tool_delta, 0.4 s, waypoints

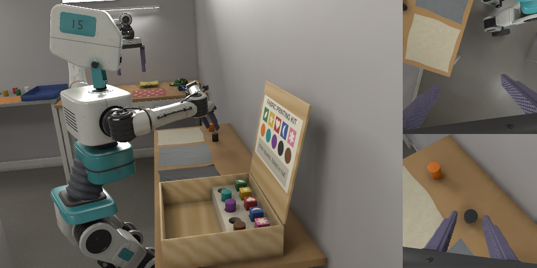R 27 557 1710, 31 87 38, 77 0 -64, 52. L -380 264 1820, 0 100 -1, -82 -1 -57, 128. Base. Camera 642, -2 33 94, 100 5 0

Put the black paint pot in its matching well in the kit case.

R485503554499501500500 L500500500
